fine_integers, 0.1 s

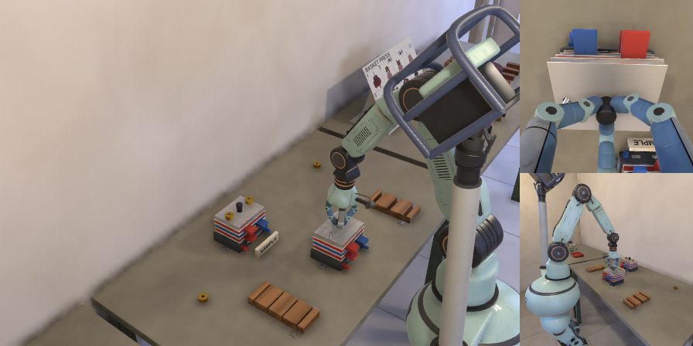R 386 -57 119, 4 0 -100, 47 88 2, 11, tips 0 -13 145, 11 7 145, -12 7 146. Base. Camera -297 1160 1269, 52 -64 -57, -78 -62 -2
38616,-5689,11946,7490,30113,100,1112,0,-1349,14516,1138,706,14472,-1181,712,14585,0,0,0

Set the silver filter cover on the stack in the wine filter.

38605,-5687,11858,7491,30105,100,0,0,-1053,14369,791,457,14274,-786,413,14388,-10,2,0
